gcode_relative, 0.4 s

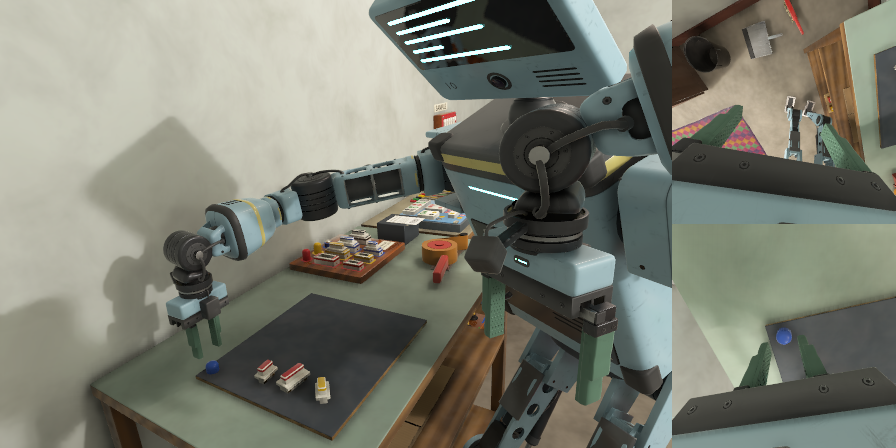R 662 -268 67, 0 0 -100, -81 -58 -1, 38. L 345 259 268, 0 0 -100, 0 -100 0, 110. Base. Camera 645 541 539, -32 -90 -30, -93 36 -9

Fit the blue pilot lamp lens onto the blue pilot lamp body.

T1 G91 G1 X-0.1 Y-0.4 Z-1.9 A0.0 B0.1 C0.0 S38.2
